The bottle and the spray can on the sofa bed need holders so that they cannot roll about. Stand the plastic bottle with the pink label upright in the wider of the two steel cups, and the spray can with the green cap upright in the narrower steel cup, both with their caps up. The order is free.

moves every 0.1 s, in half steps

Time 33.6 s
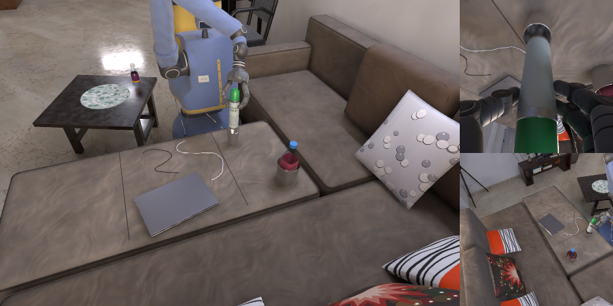C543 R511689549490581442598499480041t500467676i515532678m485529678e430560587

R502498502
hold
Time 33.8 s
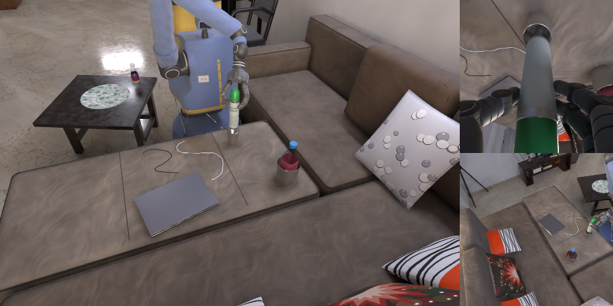C543 R511689549490581442598499480041t500467676i515532678m485529678e430561586

Rt500521494
R502498502
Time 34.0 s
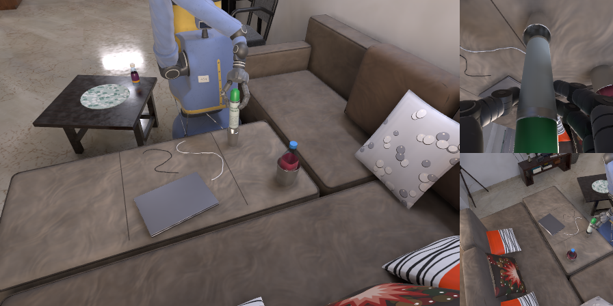C543 R511690549490581442598499480041t500467676i515532678m485529678e430561586

R502500502
hold
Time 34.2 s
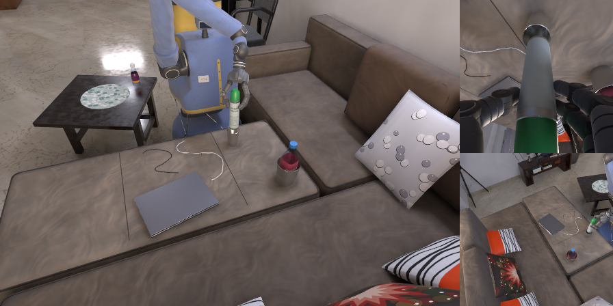C543 R512690549490581442598499480041t500467676i515532678m485529678e431561586

hold
hold
R496514503502500500500
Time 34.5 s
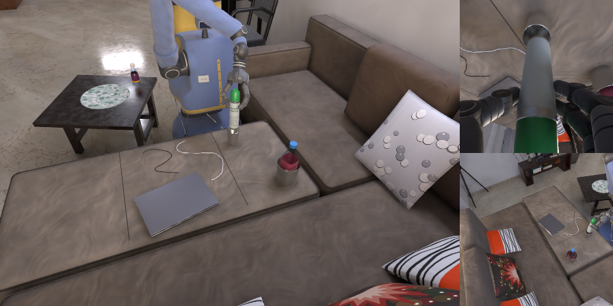C543 R512690549490581442598499480041t500467676i515532678m485529678e431561586

R492532501506500499500
R494546499
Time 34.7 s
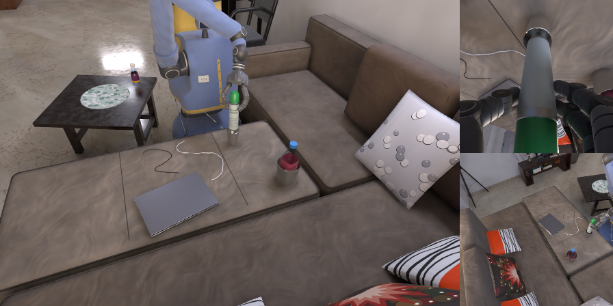C543 R511694549490582444598499480041t500467676i515532678m485529678e431562583

R498550500e522520470
R501550504e529518475
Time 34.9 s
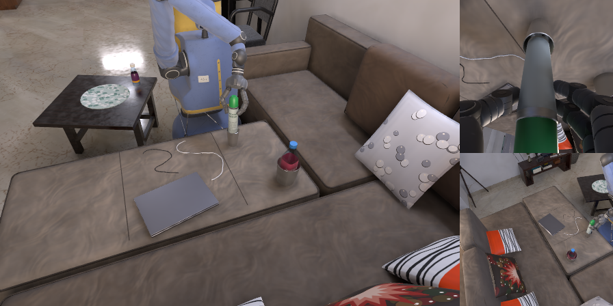C543 R510700549490582444598499480041t500467676i515532678m485529678e433565580

R501548504e531520475
R500544502e527518476
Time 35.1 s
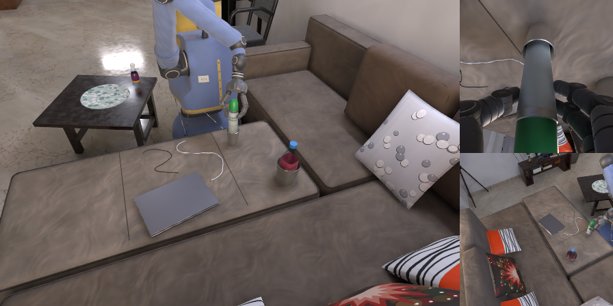C543 R510705549490582444598499480041t500467676i515532678m485529678e437567577

R502536502e521516479
R502522502e514512486
